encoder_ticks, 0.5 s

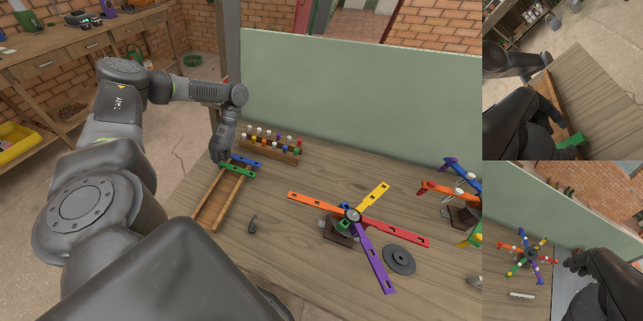R joints 118 53 -61 98 -94 112 -138, 415 -285 510, 0 0 -100, 100 0 0, 96, tips 15 -12 123, 21 106 124, 4 106 125, -13 107 122, -28 104 102. L joints 94 68 -115 83 115 -98 -147, 330 447 69, 0 0 -100, 93 36 0, 14, tips 15 -26 124, 15 -67 126, 6 -44 74, -10 -40 66, -21 -39 60. Torso joints 321. Base. Head 45 48. Camera 58 56 590, 46 47 -75, 71 -71 -2
3390,2655,1358,3163,983,3318,482,96,15,-12,123,21,106,124,4,106,125,-13,107,122,-28,104,102,3116,2821,737,2995,3351,928,370,14,15,-26,124,15,-67,126,6,-44,74,-10,-40,66,-21,-39,60,321,0,0,2048,2560,2595

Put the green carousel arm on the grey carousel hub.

3390,2655,1358,3163,983,3318,482,96,15,-12,123,21,106,124,4,106,125,-13,107,122,-28,104,102,3077,2807,736,2974,3346,960,353,13,15,-27,124,15,-66,125,6,-44,74,-10,-40,66,-21,-39,60,321,0,0,2048,2559,2594
